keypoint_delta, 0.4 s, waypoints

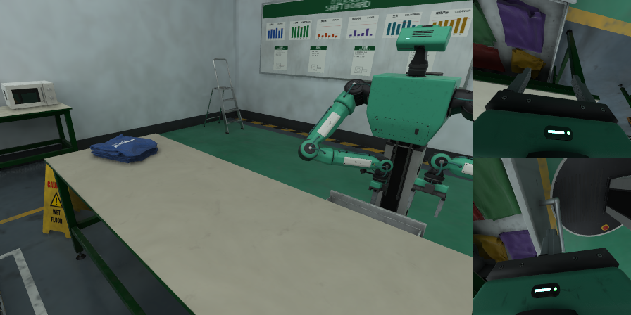R 710 736 1217, -12 99 -12, 68 17 71, 0. L 770 613 958, -22 95 -21, 73 2 -69, 86. Base. Camera 1459, 0 37 93, 100 0 0

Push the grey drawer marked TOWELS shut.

R495504496491495489490498489 L500500500500500500500500500 B500500500
